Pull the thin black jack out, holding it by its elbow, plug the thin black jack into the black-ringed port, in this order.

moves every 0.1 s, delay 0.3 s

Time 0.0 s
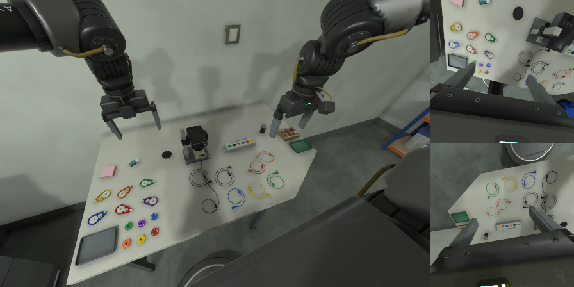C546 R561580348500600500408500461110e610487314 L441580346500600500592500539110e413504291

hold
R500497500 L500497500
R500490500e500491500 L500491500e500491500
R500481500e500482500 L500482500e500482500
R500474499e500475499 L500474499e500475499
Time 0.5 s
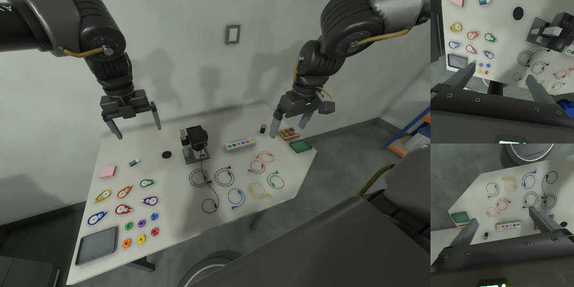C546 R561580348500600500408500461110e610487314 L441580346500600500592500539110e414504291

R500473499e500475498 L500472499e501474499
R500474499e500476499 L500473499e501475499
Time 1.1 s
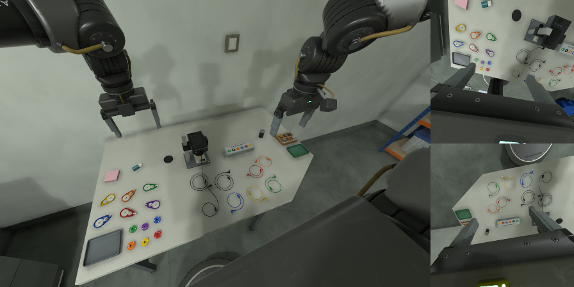C546 R561579348500600500408500461110e610486313 L441579346500600500592500539110e414503290

L500500500
hold
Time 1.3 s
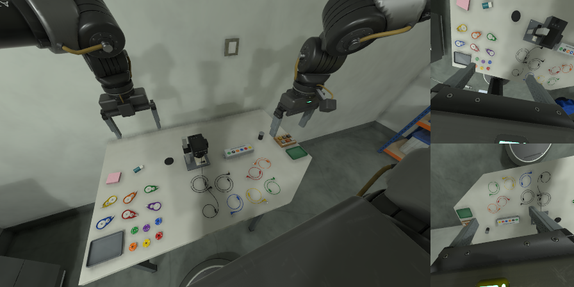C546 R561579348500600500408500461110e609487313 L441579346500600500592500539110e414504291

hold
hold
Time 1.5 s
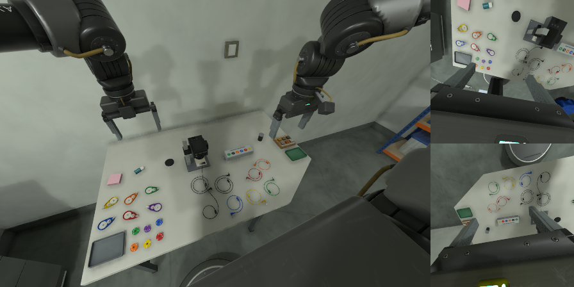C546 R562581348500600500408500461110e610487314 L441581346500600500592500539110e413504291

hold
R500500501
R501501502501498502500
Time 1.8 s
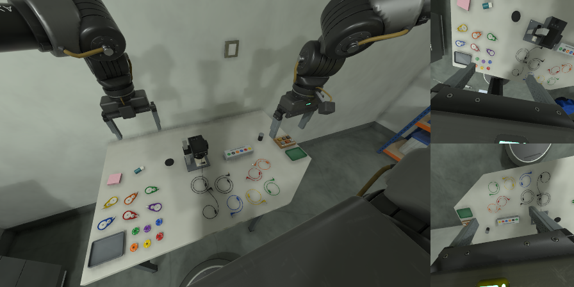C546 R561580348500600500408500461110e610487314 L441580346500600500592500539110e413504291

R502503503502497505500
R503505505504495507500
R504507507505493509500
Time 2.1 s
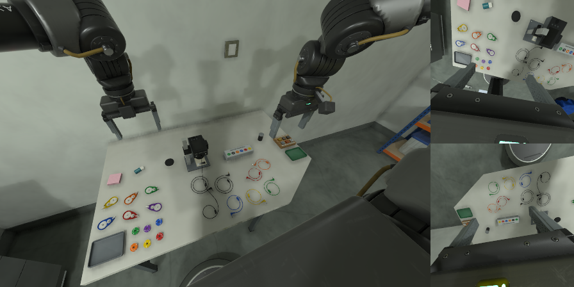C546 R562580348500600500408500461110e610487314 L441580346500600500592500539110e413504291

R504509508507491511500
R502510509508490513500
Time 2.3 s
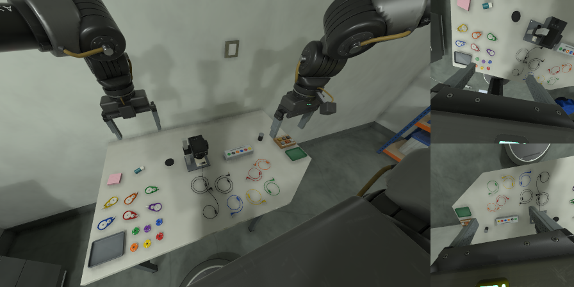C546 R562581349497600501409498459110e613489313 L441580346500600500592500539110e414504291

R500512510510489514500e541546491
R497513511512488514500e540554492
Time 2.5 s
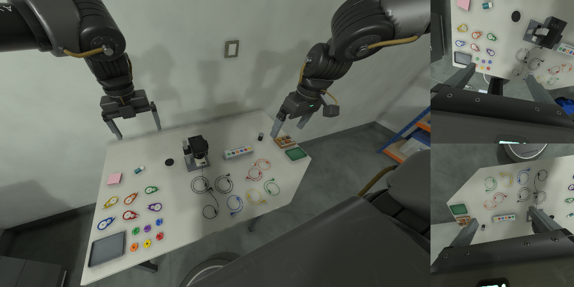C546 R563583350489599505412493454110e621495312 L441580346500600500592500539110e413504291

R493515511513487515500
R488516510515486515500
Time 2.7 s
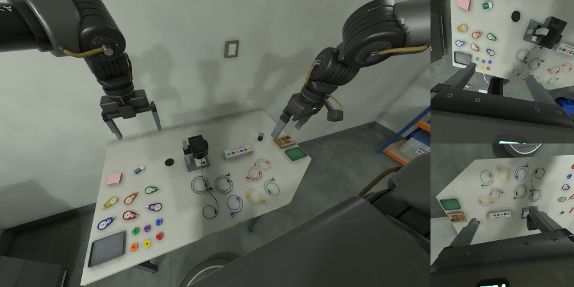C546 R563584352482598508415489449110e625499311 L441580346500600500592500539110e413504291

R483515510516486514500
R479514510517487513500
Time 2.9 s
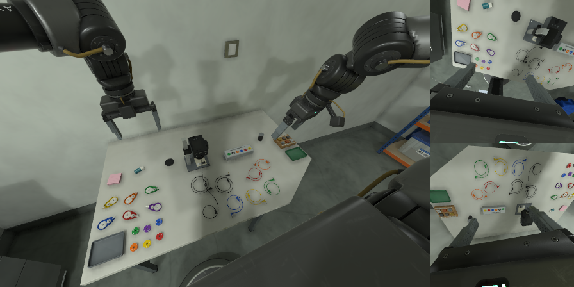C546 R563587354471595514421485441110e633509309 L441580346500600500592500539110e413504291

R475512509516488513500
R471510508516489512500
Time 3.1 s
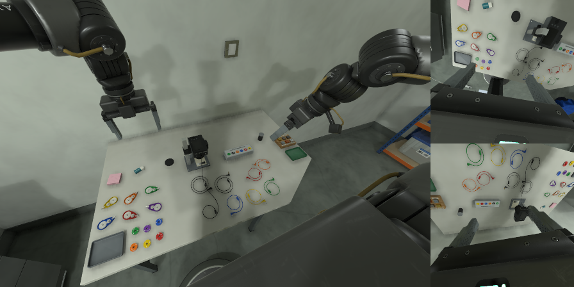C546 R561590356460590520429483432110e639522308 L441580346500600500592500539110e413504291

R470506507516490511500e499562502
R470504506515491509500e494562505
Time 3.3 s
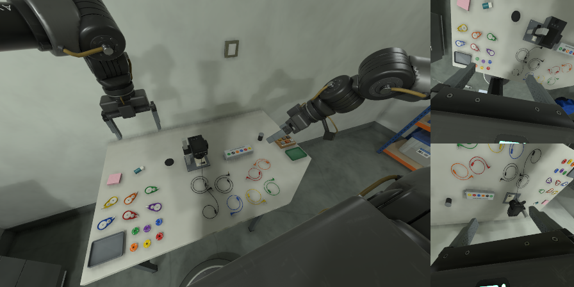C546 R557593358450583525437485424110e643535307 L441580346500600500592500539110e413504291

R470502505514492509500e489560506
R474501504512494507500e489544505
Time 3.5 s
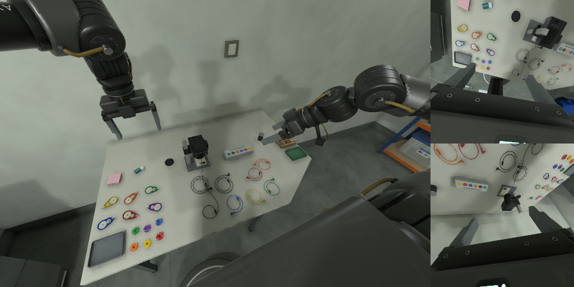C546 R551595360441575529445489417110e644548307 L441580346500600500592500539110e413504291

R478500502510495506500e490533503
R483498501508497504500e490525504
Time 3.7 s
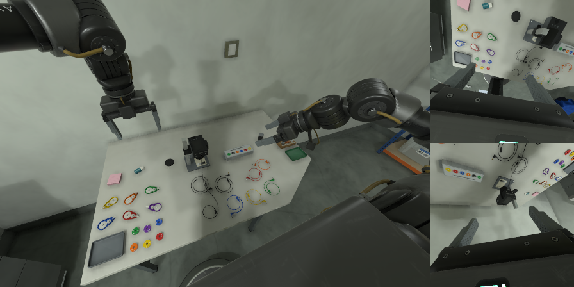C546 R544596361433566534452496412110e642566309 L441580346500600500592500539110e413504291

R489499500505498502500
R494499500
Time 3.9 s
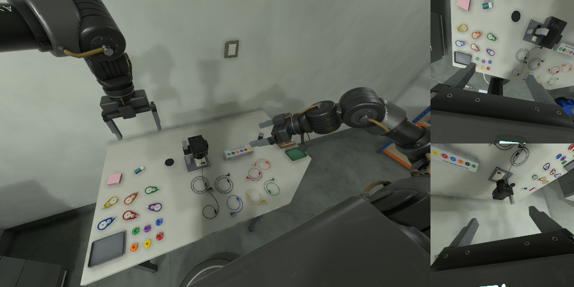C546 R539596362428560536456500410110e640573310 L441580346500600500592500539110e413504291

hold
hold
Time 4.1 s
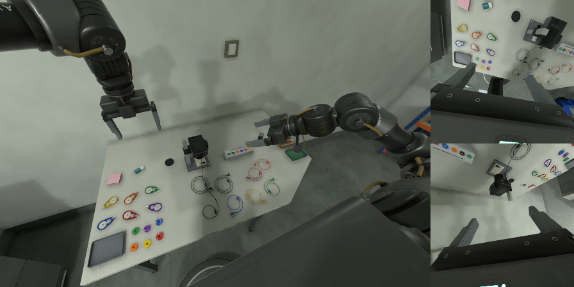C546 R536596362426557537458503410110e639575310 L441580346500600500592500539110e413504291

hold
B500500501
